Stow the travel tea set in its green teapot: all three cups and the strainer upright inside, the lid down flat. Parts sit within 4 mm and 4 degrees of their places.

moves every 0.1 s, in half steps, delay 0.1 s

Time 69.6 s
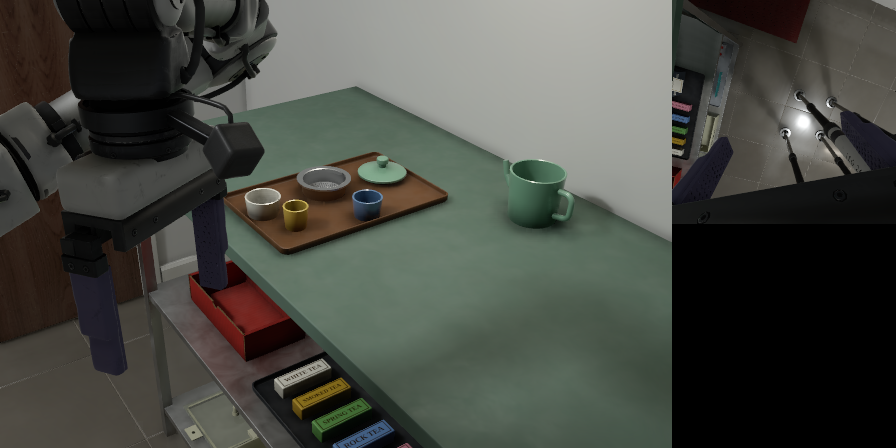C530 R475582359505599490459493409110e474555450

hold
B504500500
B515500500
B529500500
B542500500
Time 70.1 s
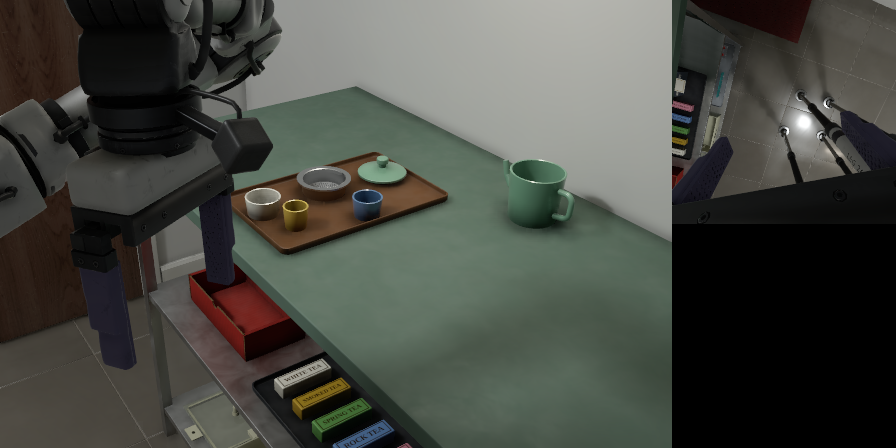C530 R477581362505599491459493409110e476555451

B553500500
B559500500
B562500500
B560500501
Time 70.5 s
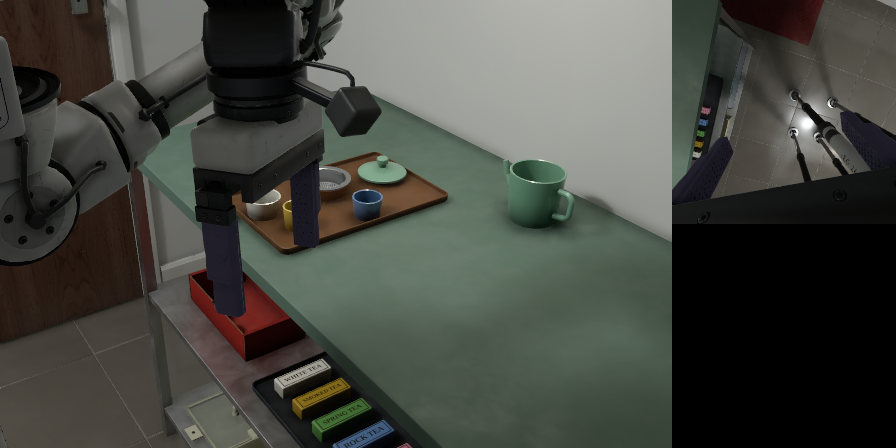C530 R494582377505599490459493409110e492555465

B555500501
B546500500
B535500500
B521500500
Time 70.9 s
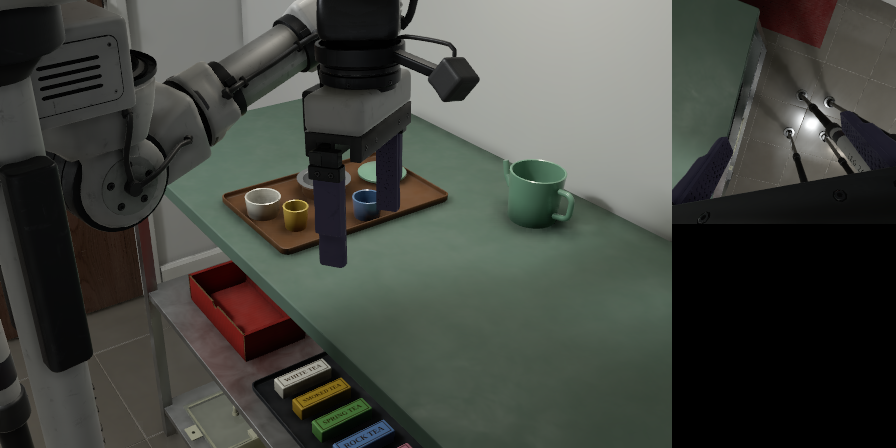C530 R511582393504599490459493409110e509555481

hold
hold
R513502506500498500460e484490512 B500500500
R536508518500494500460e470484524
